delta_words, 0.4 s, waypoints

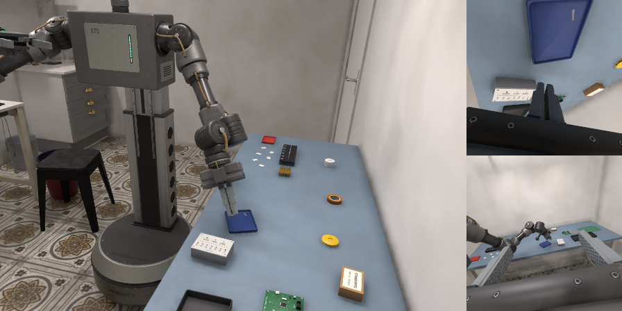R -591 110 993, 92 7 -39, -38 -11 -92, 110. L 16 477 718, 30 80 -52, 93 -36 -2, 3. Camera 549, 2 40 91, 100 -4 0

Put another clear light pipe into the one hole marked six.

R right 0 L left 5 up 2 near 16 tipnear 1 cw 27 tipright 20 open 2
